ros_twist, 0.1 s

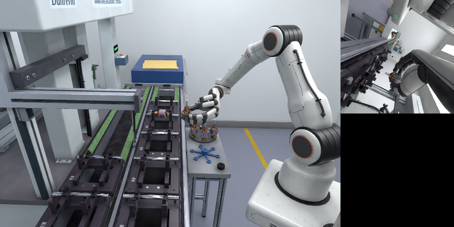R 537 -11 1058, 54 83 -14, -84 54 0, 38, tips 21 37 176, 34 96 178, 9 98 177, -15 61 79, -31 60 73. Base. Camera 80 740 1494, 53 -72 -44, -80 -60 1

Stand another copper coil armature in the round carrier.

twist: {linear: {x: -0.001, y: -0.008, z: 0.000}, angular: {x: 0.00, y: 0.00, z: 0.00}}
gripper: {position: 0.024}
thumb: {thumb_x: 0.000, thumb_y: 0.000, thumb_z: 0.000}
index: {index_x: 0.000, index_y: 0.000, index_z: 0.000}
middle: {middle_x: 0.000, middle_y: 0.000, middle_z: 0.000}
ring: {ring_x: 0.000, ring_y: 0.000, ring_z: 0.000}
little: {little_x: 0.000, little_y: 0.000, little_z: 0.000}
cmd_vel: {linear: {x: -0.066, y: -0.186}, angular: {z: -0.01}}
